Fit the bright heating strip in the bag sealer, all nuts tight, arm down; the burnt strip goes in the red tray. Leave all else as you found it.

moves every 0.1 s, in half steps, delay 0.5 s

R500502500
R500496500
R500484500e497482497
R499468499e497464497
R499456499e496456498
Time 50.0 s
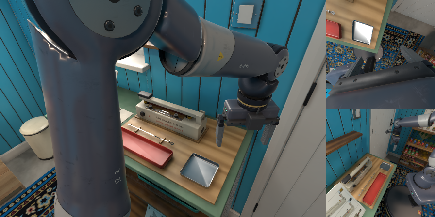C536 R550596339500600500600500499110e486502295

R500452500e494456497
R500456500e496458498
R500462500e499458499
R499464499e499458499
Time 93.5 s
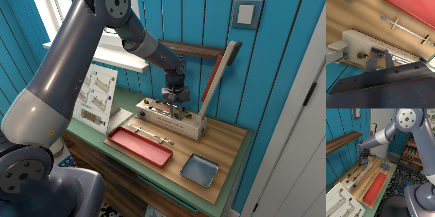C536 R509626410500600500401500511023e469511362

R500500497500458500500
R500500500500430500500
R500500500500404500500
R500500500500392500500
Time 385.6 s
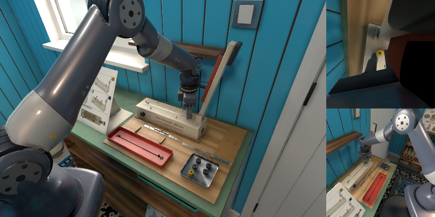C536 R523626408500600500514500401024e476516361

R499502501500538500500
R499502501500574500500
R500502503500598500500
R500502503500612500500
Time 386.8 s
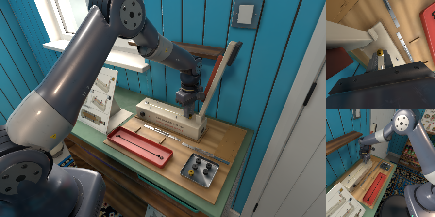C536 R523626410500600500410500457018e476517362

R497502497500462500506
R494502497500422500500
R494500497500400500500
R496500496500388500500
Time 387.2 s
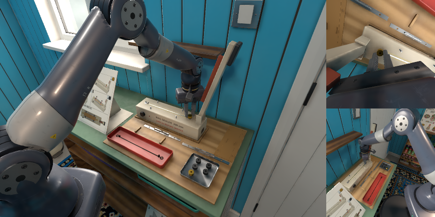C536 R524626410500600500401500487018e476517362

R496500496500384500500
R497500494500386500500
R497502491500384500500
R497502491500390500500
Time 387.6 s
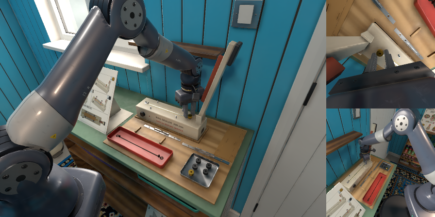C536 R523627409500600500419500442024e476516362

R499502496500434500500
R499500499500478500500
hold
hold
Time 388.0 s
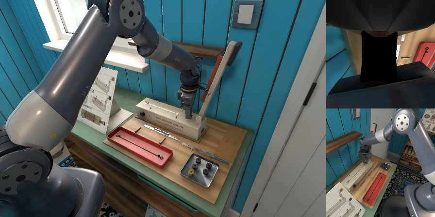C536 R523627408500600500495500400024e476516361

R500502500500538500492
R500502503500578500500
R500502503500600500500
R500502503500612500500
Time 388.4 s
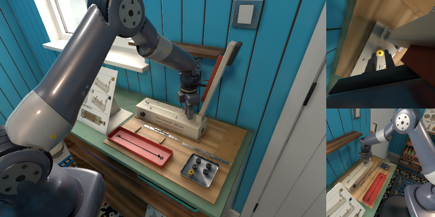C536 R522626408500600500524500403024e476515361

R501502504500616500500
R503502503500616500500
R504502502501618499500
R504502502501610499500
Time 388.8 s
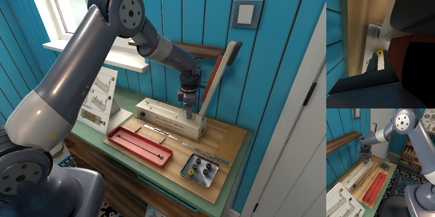C536 R523626409500600500475500403018e476516362

R503502500500568500500
hold
hold
hold
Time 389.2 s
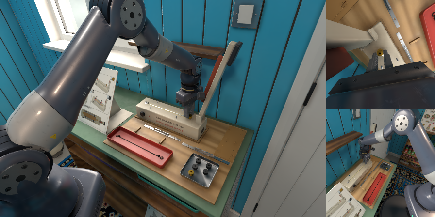C536 R523626410500600500409500458018e476517362

R496502498500462500506
R494502497500422500500
R494502497500400500500
R496500496501390499500
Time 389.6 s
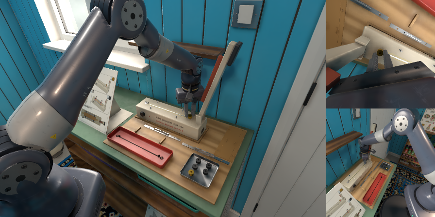C536 R524626410500600500401500486018e476517362

R495500494500384500500
R496500493500384500500
R499500493500384500500
R499500493500392500500
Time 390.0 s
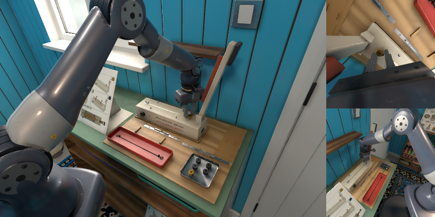C536 R523627409500600500419500442024e476517362

R499502496500434500500
R499502499500478500500
hold
hold
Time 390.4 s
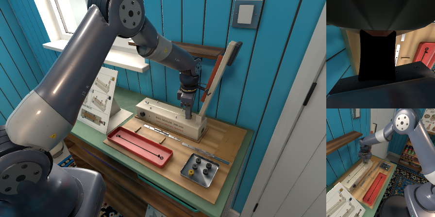C536 R523626408500600500494500400024e476516361

R500502500500538500491
R499502501500578500500
R498500504500600500500
R500500503500610500500
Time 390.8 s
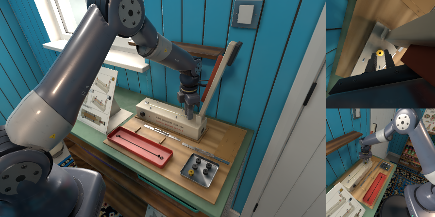C536 R523627408500600500524500403024e476515361

R501500504500614500500
R503500503501616501500
R503500503501618499500
R504500502501610499500
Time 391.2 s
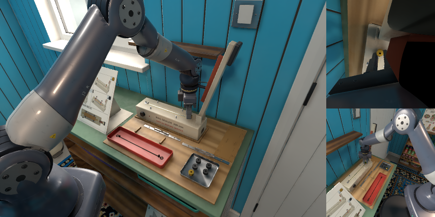C536 R523627409500600500475500403019e476516362

R503500500500568500500
R500500500500524500500
hold
hold
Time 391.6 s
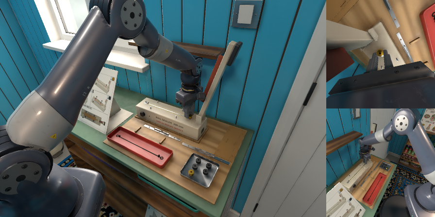C536 R523627410500600500410500457018e476517362

R497500497500460500510
R494500497500420500505
R494500497500400500500
R495502494500390500500
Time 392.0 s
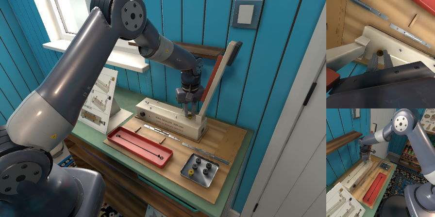C536 R524627410500600500401500487018e476517362

R496502493500384500500
R497500494500384500500
R497500494500386500500
R499502493500392500500
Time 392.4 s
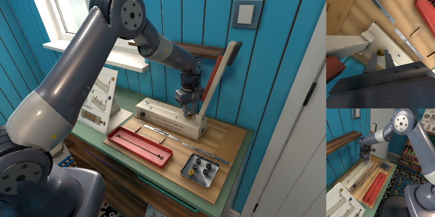C536 R523626410500600500419500441023e476517362

R497502494500434500500
R497502497500478500500
hold
hold
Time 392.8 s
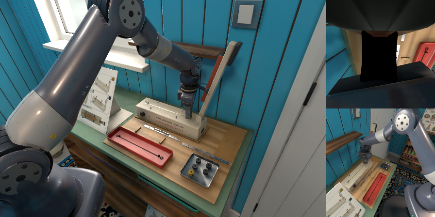C536 R523626408500600500494500400023e475516361

R500500500500538500492
R500500503500578500500
R501502504501602501500
R501502504501612501500
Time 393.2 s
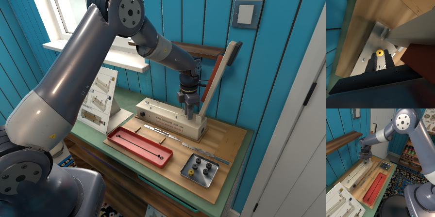C536 R522627408500600500524500403023e475515361

R503502503500616500500
R503502503500616500500
R504502502500616500500
R504502502500608500500
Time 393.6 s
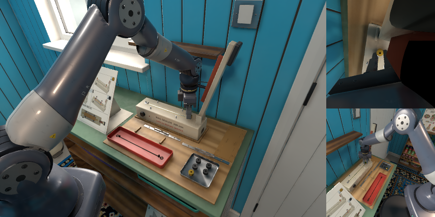C536 R523626409500600500475500403018e476516361

R503502500500568500500
R500500500501524499500
hold
hold
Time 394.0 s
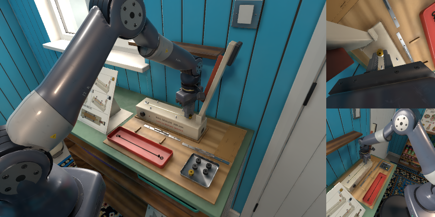C536 R523627410500600500410500457018e476517362

hold
hold
hold
hold
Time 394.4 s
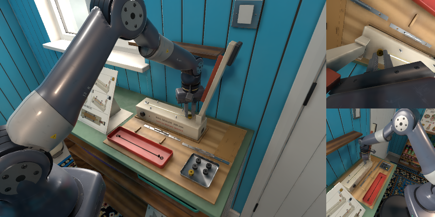C536 R524627410500600500401500487018e476517362

hold
R497500500500462500506
R496500498500422500500
R494500497500398500500
R493502496500388500500
R495502494500386500500
R496502493500384500500
R499500493500384500500
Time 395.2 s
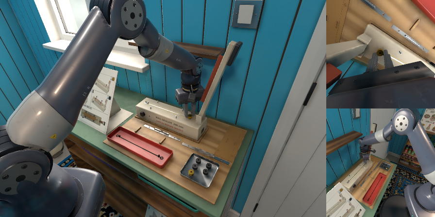C536 R523626410500600500409500459024e476517362

R499500493500392500500
R500502494500432500500
hold
R499502499
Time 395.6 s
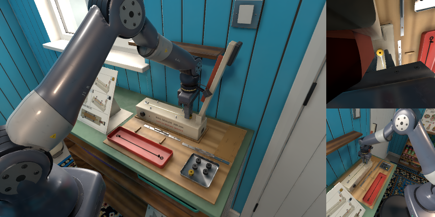C536 R522626409500600500472500404024e476516362

hold
hold
hold
R499500501500538500492
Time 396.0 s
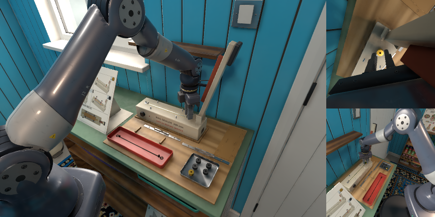C536 R523626408500600500524500403024e476516361

R499500501500578500500
R500502503500600500500
R501502504500610500500
R501502504500616500500
R503502503501616499497
R503502503501614499500
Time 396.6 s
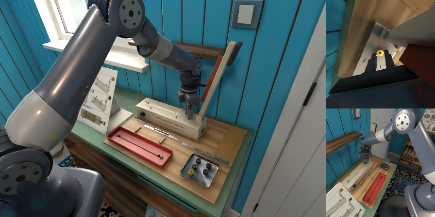C536 R523626408500600500504500400019e476516361

R504502502500610500500
R503500500500568500500
R500500500500524500500
hold
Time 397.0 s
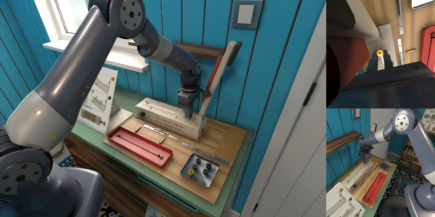C536 R523626409500600500428500430018e476516362

hold
R496500498501460499506
R496500498500420500500
R494502497500402500500
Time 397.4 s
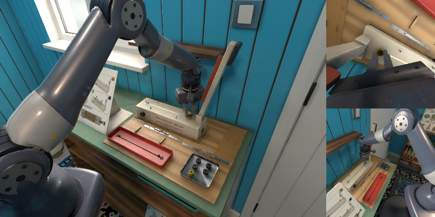C536 R524626410500600500401500486018e476517362

R495502494500390500500
R496500493500386500500
R497500494500384500500
R497502494500384500500
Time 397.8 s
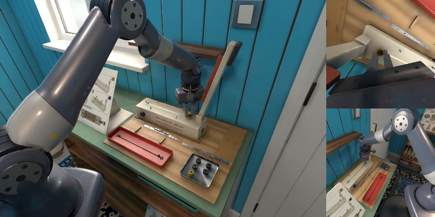C536 R523626410500600500406500466024e476517362

R499502493500392500500
R499502493500434500500
R499500496500478500500
R499500499500496500500
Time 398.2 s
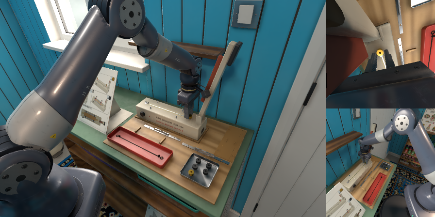C536 R523626409500600500462500408024e476516362

hold
hold
hold
hold
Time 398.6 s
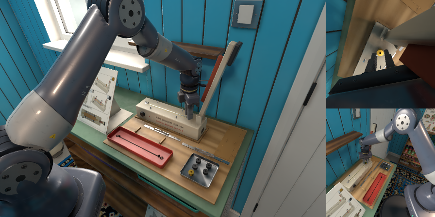C536 R523627408500600500524500403024e476516361

R499502499
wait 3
R500502500500538500492
R499502501500578500500
R498502504500600500500
R500500503500610500500
R501500504500616500500
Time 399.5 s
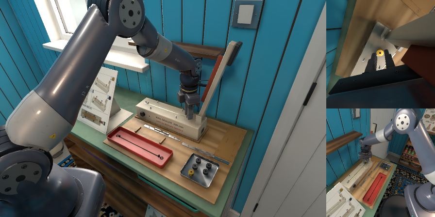C536 R522627408500600500524500403024e476516361

R503500503500618500497
R504500502501618499500
R504500502501608499500
R503500500500566500500
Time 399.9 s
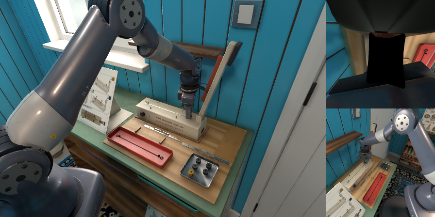C536 R523627409500600500455500411019e476516362

R500500500500522500500
hold
hold
R496500498500462500505
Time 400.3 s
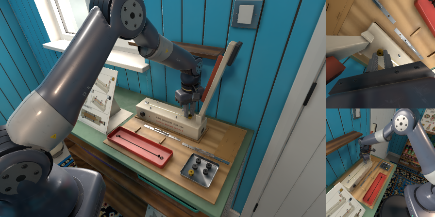C536 R524627410500600500403500477019e476517362

R494500497500422500500
R495502494500398500500
R495502494500388500500
R496500496500386500500
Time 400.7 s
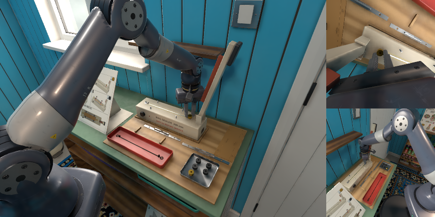C536 R524627410500600500401500487019e476517362

R497500494500386500500
R499502493500384500500
R499502493500392500500
R497500494500434500500
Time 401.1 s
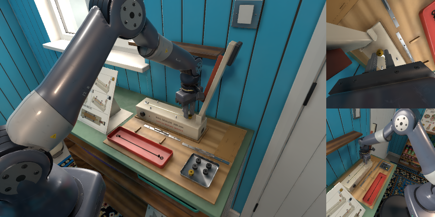C536 R523627409500600500434500425024e476516362

hold
hold
R500502500500500500500
hold
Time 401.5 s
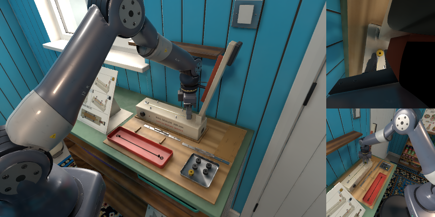C536 R523627408500600500514500401024e476516361

hold
R497502500500538500487
R499502501501578501500
R500500503501600501500
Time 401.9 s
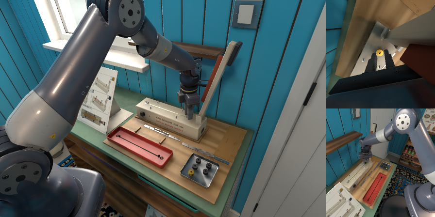C536 R523626408500600500524500403024e476515361

R501500504500610500500
R503500503500616500500
R503500503500616500500
R504500502500616500500
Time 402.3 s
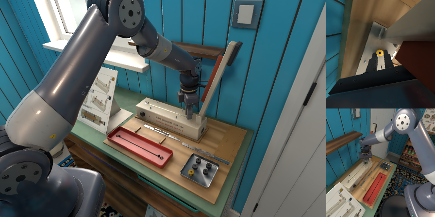C536 R522627408500600500495500400019e476516361

R506500500500610500500
R501500499500568500500
R500500497500522500500
hold
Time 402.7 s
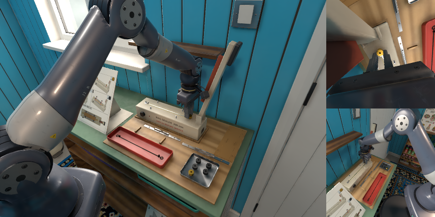C536 R523627410500600500421500438018e476517362

hold
R497500497500462500510
R496500496499422499506
R494500497500398500500
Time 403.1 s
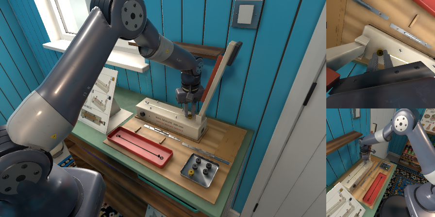C536 R524627410500600500401500486018e476517362

R494500497500388500500
R495502494500386500500
R496502493500386500500
R499500493500384500500
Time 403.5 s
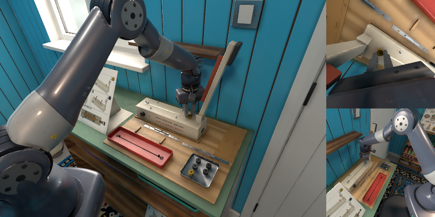C536 R524627409500600500409500459024e476517362

R499500493500392500500
R499502496500432500500
hold
hold
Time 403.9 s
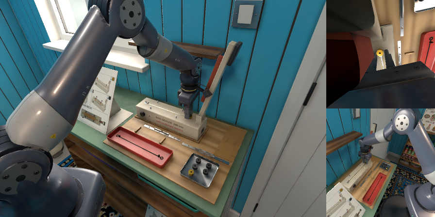C536 R523627409500600500472500404024e476516362

R499500499500500500500
hold
R499502499500506500487
R497502500500538500500
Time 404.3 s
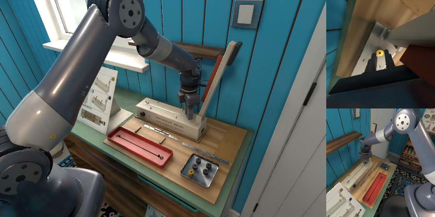C536 R523627408500600500524500403024e476516361

R499502501500574500500
R500502503500600500500
R500502503500612500493
R501502504500616500504
R503502503500612500500
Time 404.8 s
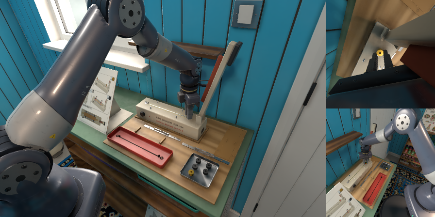C536 R523627408500600500512500401018e476516361

R497500497500466500500
hold
R497500497
hold
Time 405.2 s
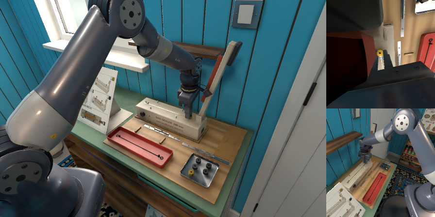C536 R523627409500600500437500422018e476516362

R499500499500498500500
R499500499500498500510
hold
hold
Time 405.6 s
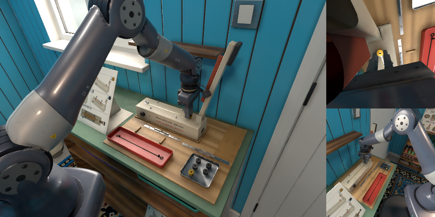C536 R523627409500600500449500414018e476516362

hold
R499496499
R499486499
R499470496
R497450494
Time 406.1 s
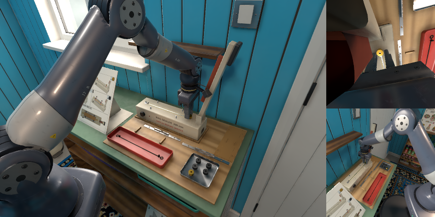C536 R523626409500600500450500414028e476516362

R493444487
R485460475
R480486458
R478514438
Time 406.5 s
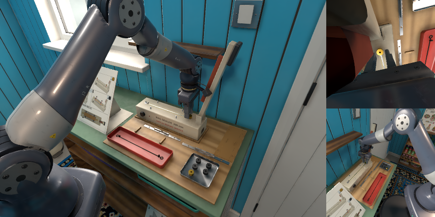C536 R523624409500600500450500414028e475514361

R480536420500494500500
R488548405500474500500
R495550398500448500500
R499548402500420500500
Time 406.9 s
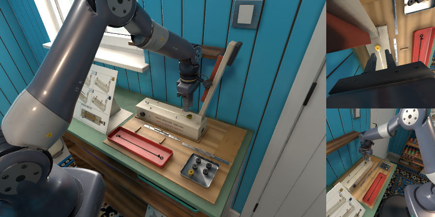C536 R521614405500600500450500413028e471507356

R500546407500400500500
R503544412500392500500
R504542414499392499500
R503542415499400499500
